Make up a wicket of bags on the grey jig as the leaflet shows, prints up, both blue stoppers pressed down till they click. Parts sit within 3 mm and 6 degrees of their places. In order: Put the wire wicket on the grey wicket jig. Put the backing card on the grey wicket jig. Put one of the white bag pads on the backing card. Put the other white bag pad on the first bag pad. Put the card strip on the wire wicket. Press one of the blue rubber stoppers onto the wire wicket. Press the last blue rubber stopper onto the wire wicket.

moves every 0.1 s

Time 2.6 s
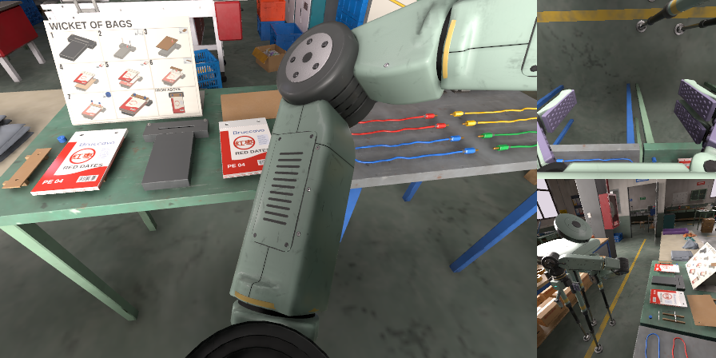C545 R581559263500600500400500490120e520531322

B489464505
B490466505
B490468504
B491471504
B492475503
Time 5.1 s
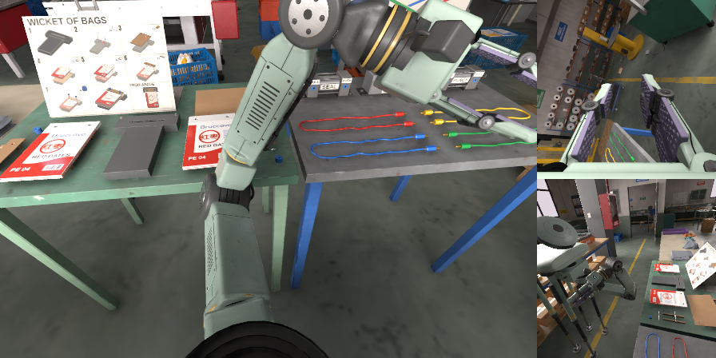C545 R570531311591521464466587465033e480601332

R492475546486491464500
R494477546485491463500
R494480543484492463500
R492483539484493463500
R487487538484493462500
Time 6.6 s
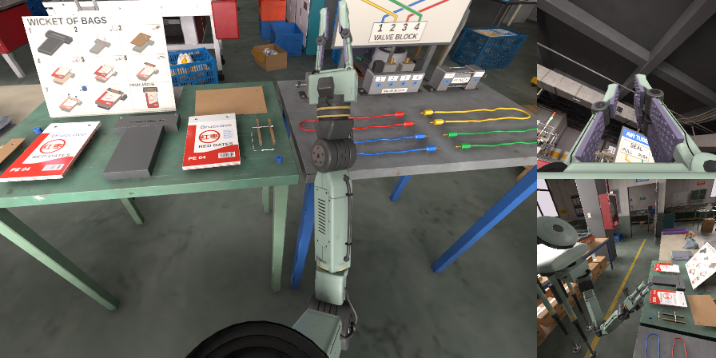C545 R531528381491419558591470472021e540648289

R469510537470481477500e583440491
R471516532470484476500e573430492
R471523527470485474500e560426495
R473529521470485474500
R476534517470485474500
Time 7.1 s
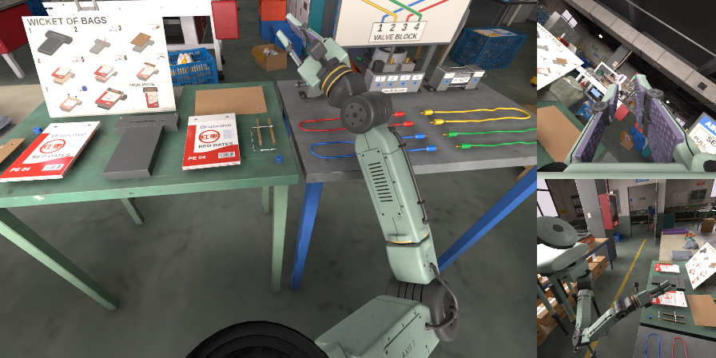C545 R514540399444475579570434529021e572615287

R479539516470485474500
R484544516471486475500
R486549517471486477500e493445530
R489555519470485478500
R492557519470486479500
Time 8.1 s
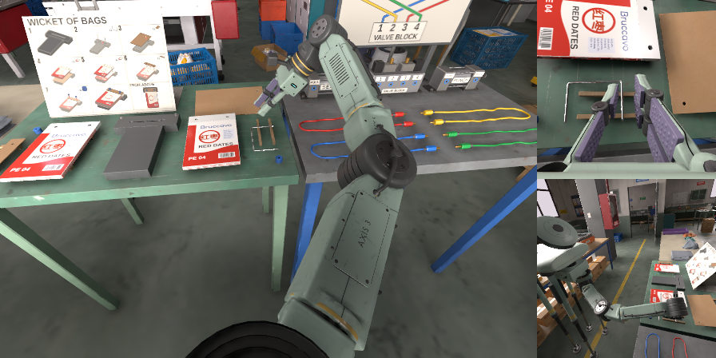C545 R501591415437578508493484599021e544569325

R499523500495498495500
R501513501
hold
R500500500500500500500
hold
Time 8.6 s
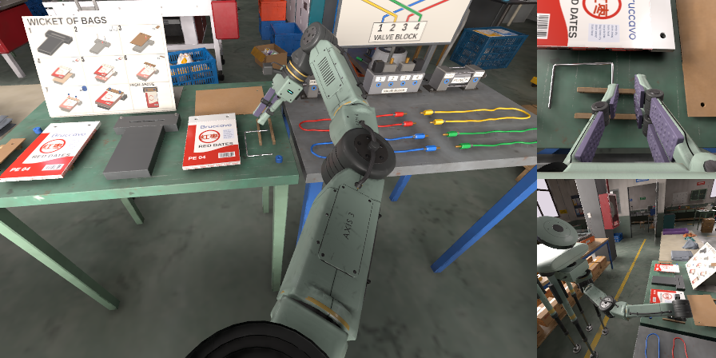C545 R500598415442582499489493599021e540570328

hold
R500493492
R501488484
R501497485
R500509491
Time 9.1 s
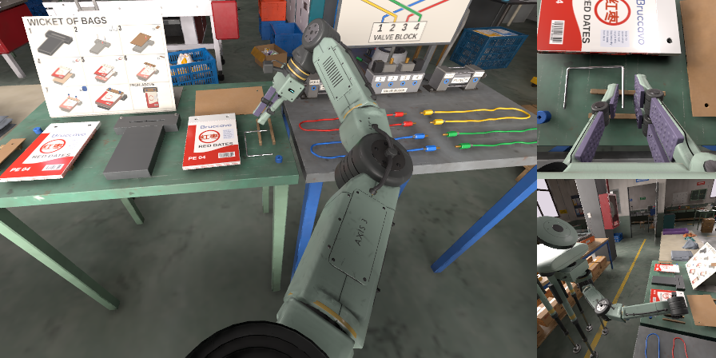C545 R500596410442582500489493599021e547571324

R500510497
hold
hold
hold
R501507502500499500495
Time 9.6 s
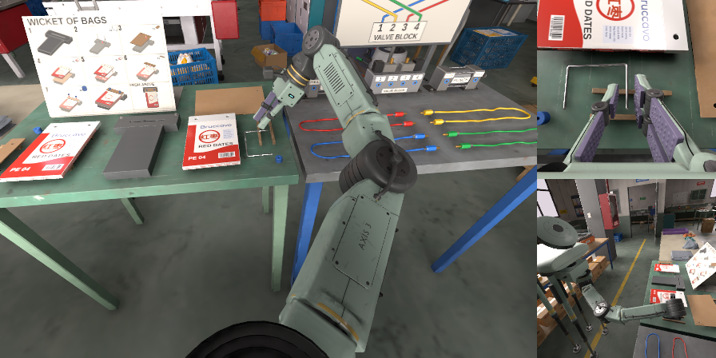C545 R500598409442582499489493599021e548573323

R502515503
R501517502
R501514501e502504500
R501507500
R500502500
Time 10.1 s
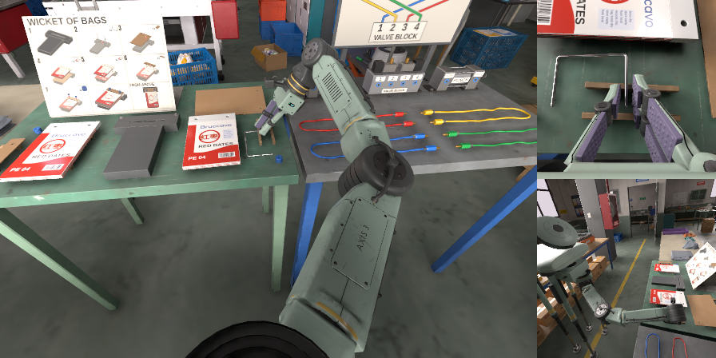C545 R501605410442582499488493599016e548576323

hold
R500500500500500500484
hold
hold
hold
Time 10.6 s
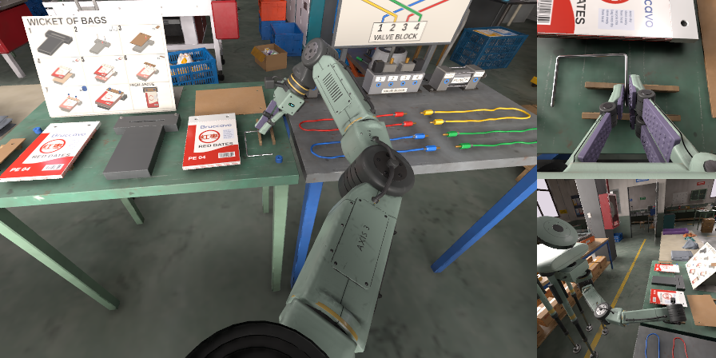C545 R501605410442582499488493599006e548576323

hold
hold
hold
hold
R500500501494500499500
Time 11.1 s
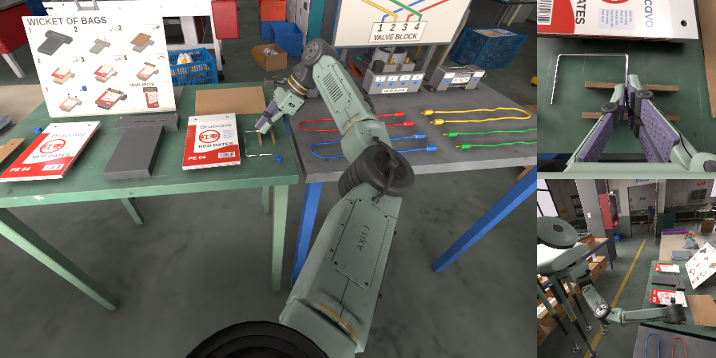C545 R501605410442582499488493599003e548576323

R500499501489500498500
R499498503488500498500
R499498504488500498500
R499499505491500498500
R498499503e444484513
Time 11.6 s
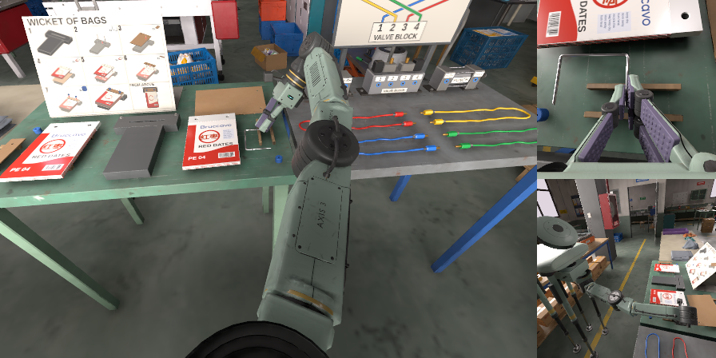C545 R501605412443580482488513598003e523568334

Re476493504
hold
hold
hold
R500492497e529503494
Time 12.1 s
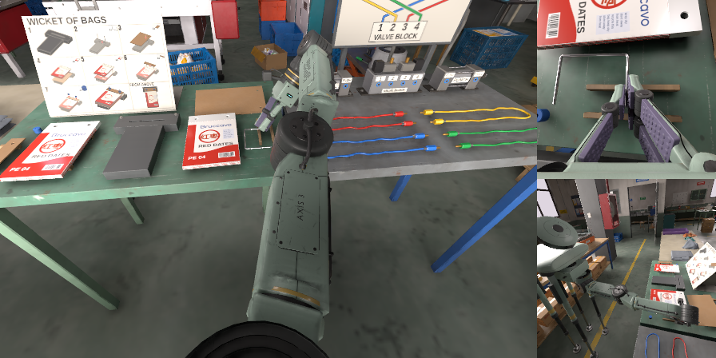C545 R500604412445581482488514598003e517566335

R501484492e546503489
R499479490502499499500
R487478490505495497500
R474478493509491493500
R462480499514487489500
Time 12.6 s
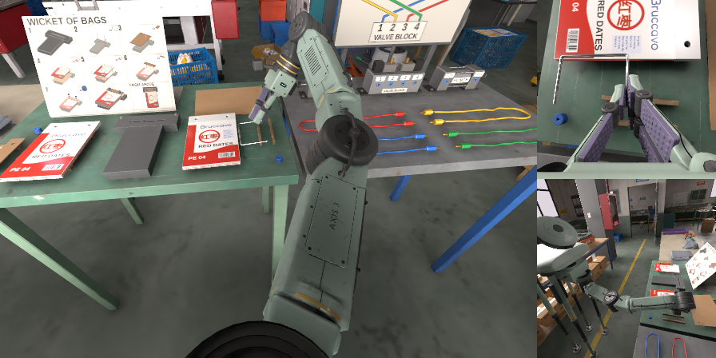C545 R495594408451586485481507598003e533565330

R452481503517484487500e485479500
R448482504519483486500
R450483504519483485500
R450485504519483485500
R448486504519482486500
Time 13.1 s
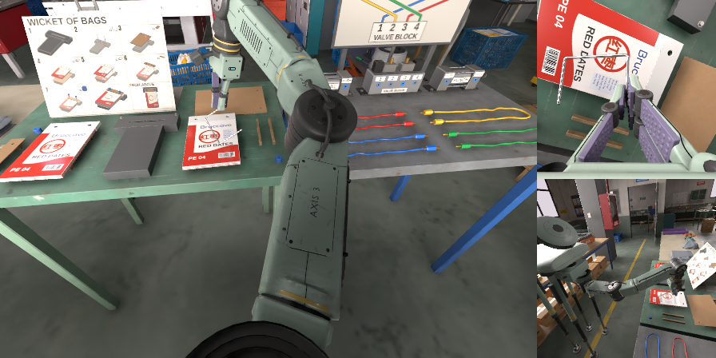C545 R467584410479598505450485585002e521554332

R448488505519482486500
R450491505519483486500
R449494504519483486500
R449495504519483486500e470489498
R448498505520483485500e468490497
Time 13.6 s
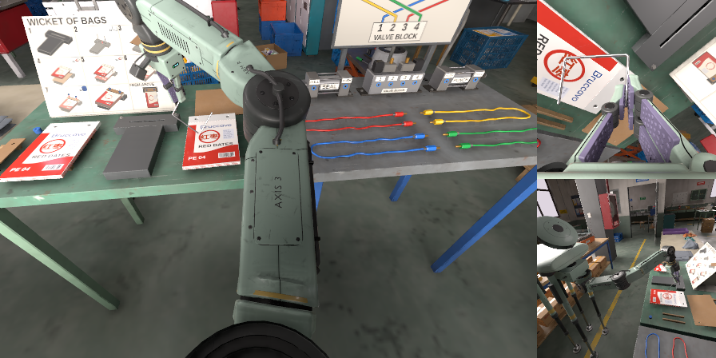C545 R442580413498594533423478559002e503548332

R448500505520483485500e468495498
R448503505519482486500e469499498
R448505505519482486500e468501497
R448506504520483486500e468503496
R450505504519484486500e469504495
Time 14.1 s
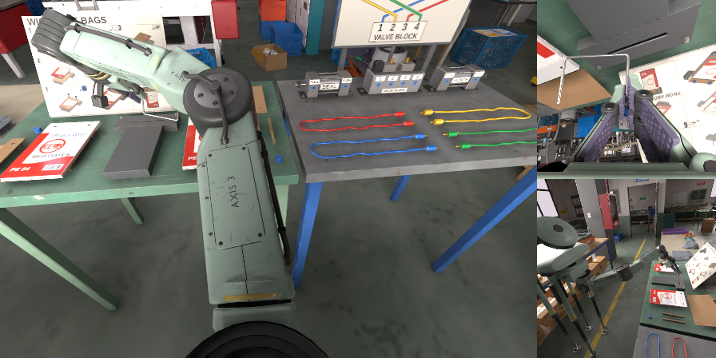C545 R410581416507573568402490520002e485547331

R456505504516485488500
R468508503512489491500
R482514502507493495500
R494514501503497498500
R499507501
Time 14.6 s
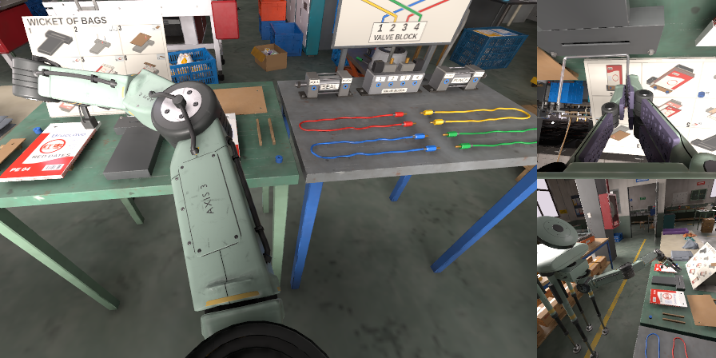C545 R395586417503558582400503501002e476551330

hold
hold
hold
R501506500500504500500
R502510500500507500500
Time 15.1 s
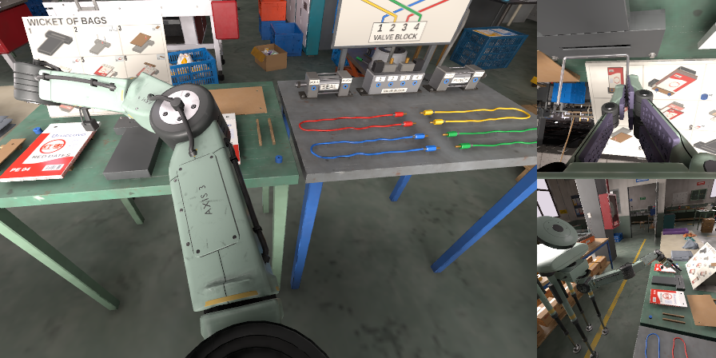C545 R395588417506558581400503505002e474552330

R501508500500505500500
hold
hold
hold
hold
R499502500500500499500
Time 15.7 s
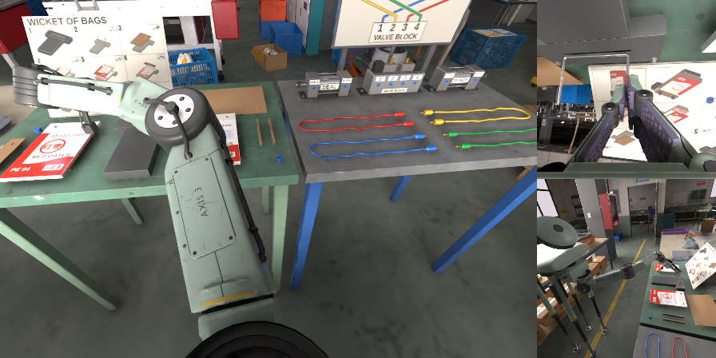C545 R395590417508558581400503508002e473553330

R499504500
R499506500
R500505500
R500505500
R500505500
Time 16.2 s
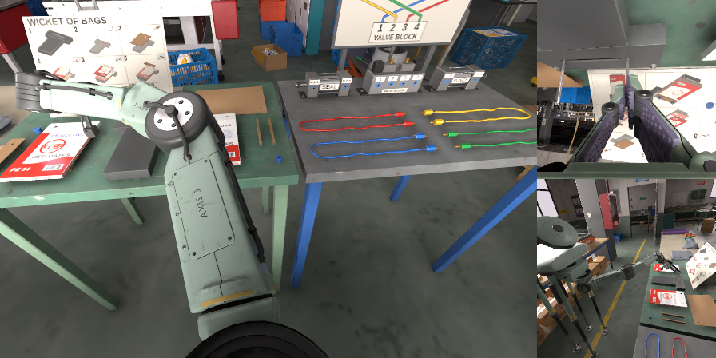C545 R395592417509558581400504508002e472555330

R500506500
R500506500e500498499
R500506500e500498499
R500504500e500503501
R500505501e501502500
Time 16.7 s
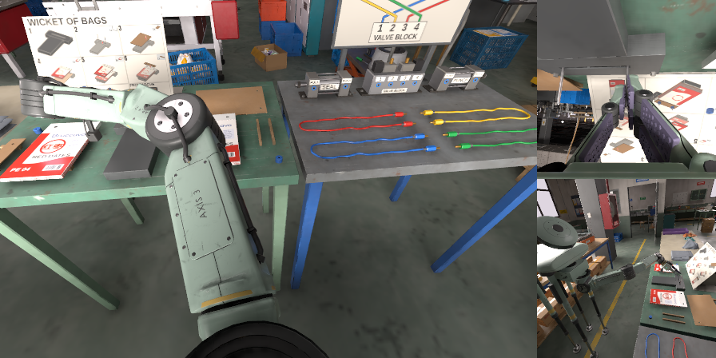C545 R395595417509558581400504508002e472555330

R501505501e502501500
R500500500e501501500
hold
R500500500
hold
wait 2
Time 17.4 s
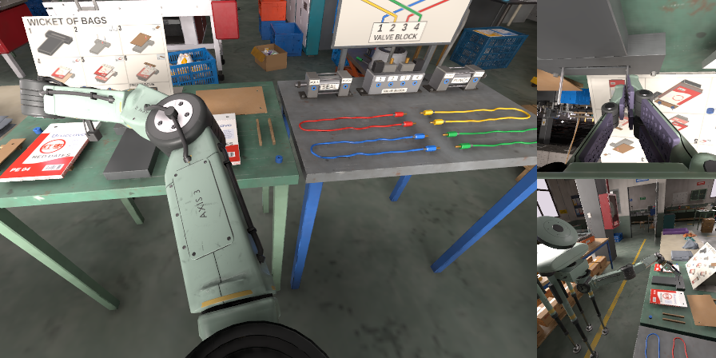C545 R395595417509558581400504508002e472555330

R500500500500500500514
hold
hold
hold
hold
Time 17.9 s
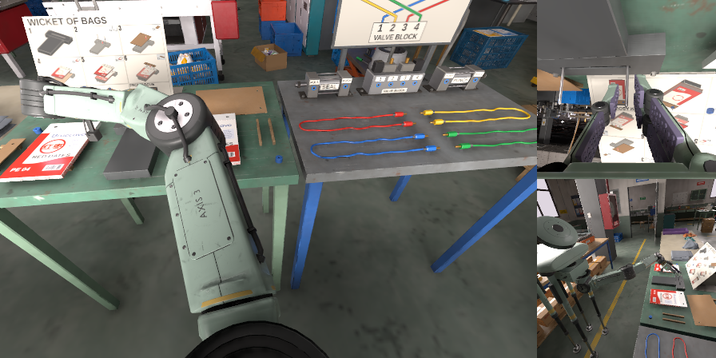C545 R395595417509558581400504508020e472555330

hold
R500497497500500500530
R499489489
R501480482499499499500
R507472479499495497500
R517473483497491493500e531486504
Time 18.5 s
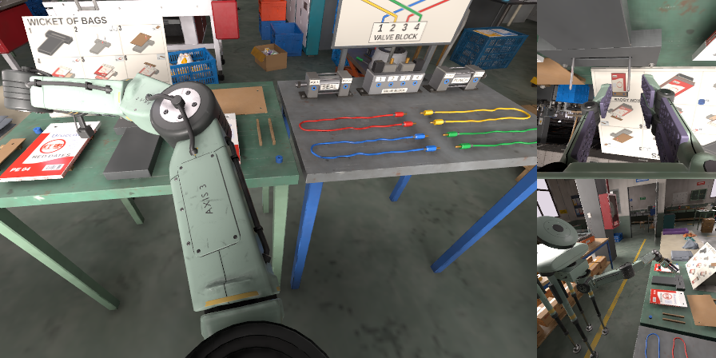C545 R396587410507558581400506504043e477550330

R532487496495484487500e546500510
R545501507493478483500e557505511
R550507512493476482500e559501505
R549506512493476482500e554496499
R548506513493476482500e548496496
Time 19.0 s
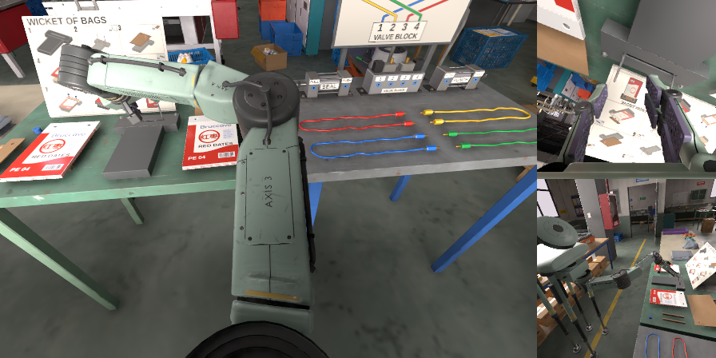C545 R416585411496566575410530469050e506548332

R548507517493476482500
R548507520493476482500
R549507524492475481500
R548506527493475481500e516505498
R547506529493475482500e507507501
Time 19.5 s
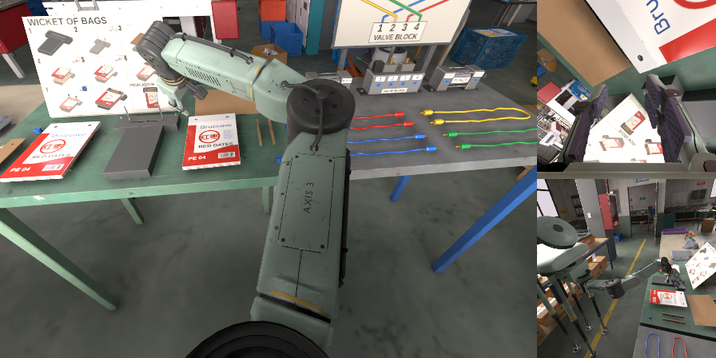C545 R446589423489579560454549426050e522551330

R547506531493476482500e498508503
R547507533494476481500e488509506
R545508533494476482500e478509508
R537510529495479485500
R521514520498488490500
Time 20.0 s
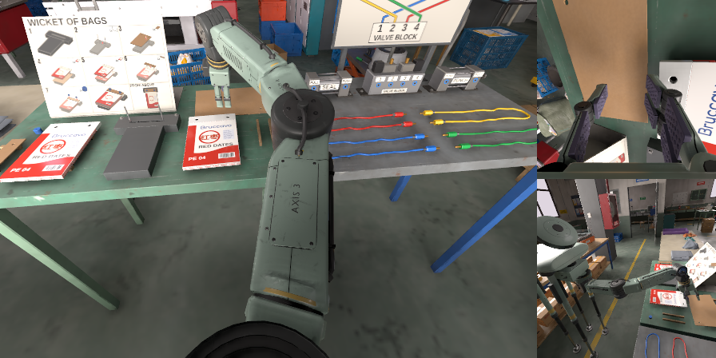C545 R470594440492589544506545411050e514556334

R508517512500495495500
R501510506
R500502502
hold
hold
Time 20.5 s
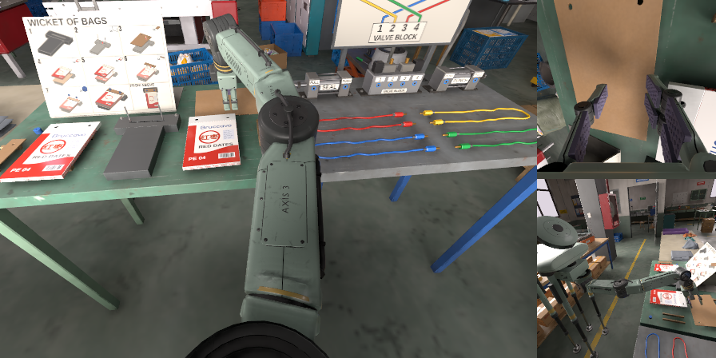C545 R472598443494590544512544411050e511559335

hold
R499507499
R499514499499501500500
R499515500
R500511500500500500500
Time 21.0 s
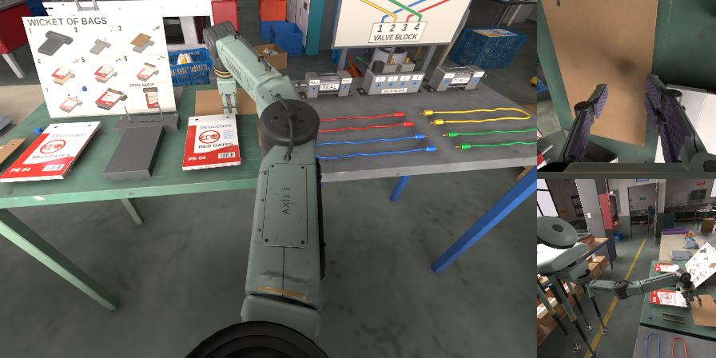C545 R472603443495590543511543410050e512561335

R500507500
R501504501
R499501502501500500500
R499500505503500500500
R499499508505500501500
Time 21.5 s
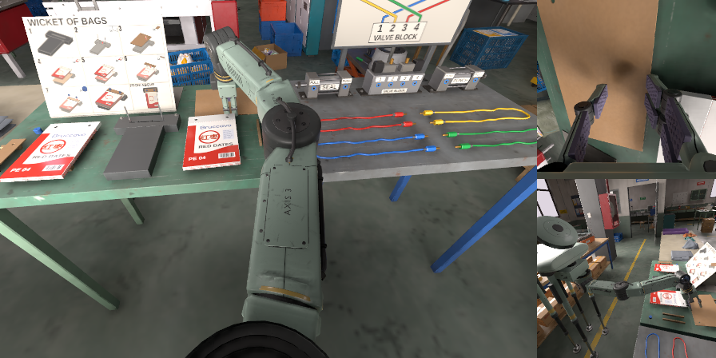C545 R472605444495589544511545411050e512562335

R499499510506500501500
R499499511507500501500
R498498512508500501500
R498498513508500501500e504498498
R498499513508500501500e503499499
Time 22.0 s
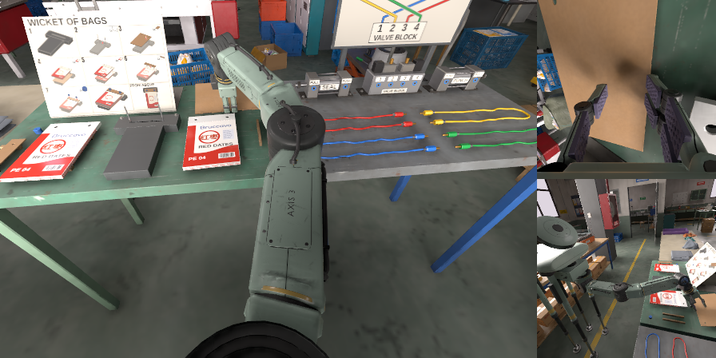C545 R471604450493583555510556418050e514563335

R498498510507500501500
R499499507506500502500
R500497501506500501500
R501494495506500501512
R501488494510500501500
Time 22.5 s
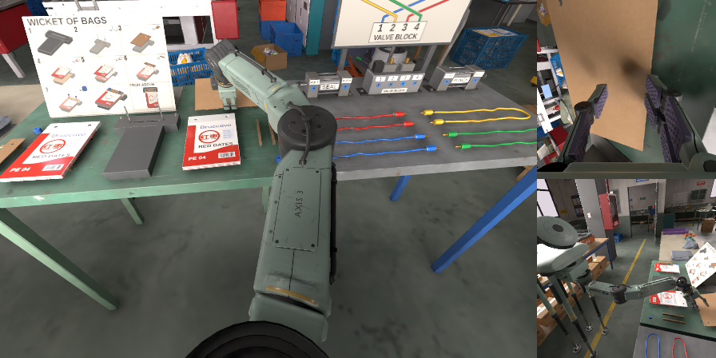C545 R471602452492575566509567426051e521563334

R502483496514500502524
R501481498516500503500
R500482500517500503517
R500488499517500502500
R500496496515499502500e518504494
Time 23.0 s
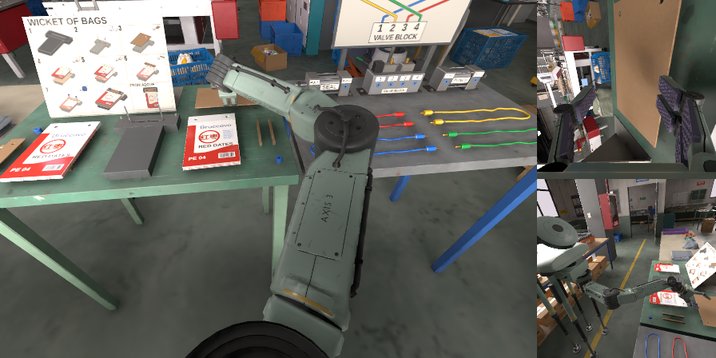C545 R471593451490554584506584447081e534560329

R500500496511499502500e514505495
R500500497508500501500
R500499499
hold
hold
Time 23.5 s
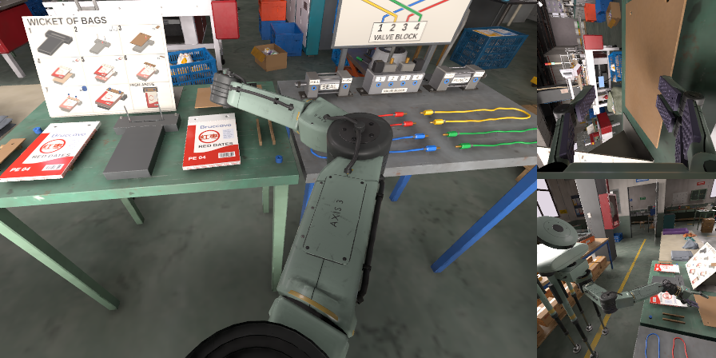C545 R471593450489540591505592461081e539562327

hold
R500500502498500500515
R500500503496500500500
R499505503497500500500
R499511502
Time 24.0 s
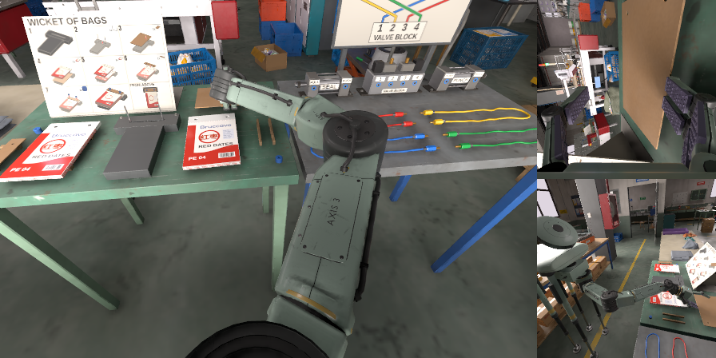C545 R471594451489543589505590457096e537562328

R500513501
R500512501
R500507500502500500500
R500501500505500501500
R501499501507500501500e505508499
